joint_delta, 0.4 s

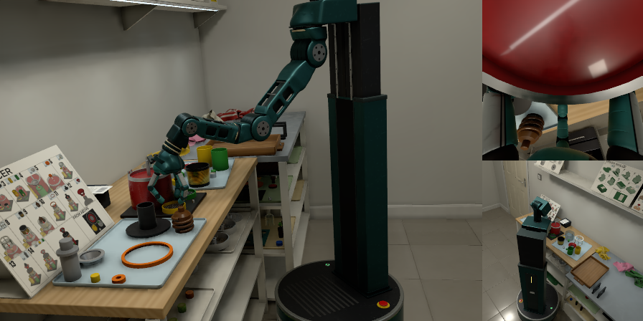R joints -10 43 67 -11 -70 -165, 663 84 830, 1 0 -100, -100 9 -1, 56, tips 0 -36 147, 32 18 148, -31 18 148. Torso joints 596. Base. Camera 986 1486 1320, -36 -89 -26, -91 40 -9

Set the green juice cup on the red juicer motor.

R501550567508381478507t500496500i503502499m497502499 B500500500
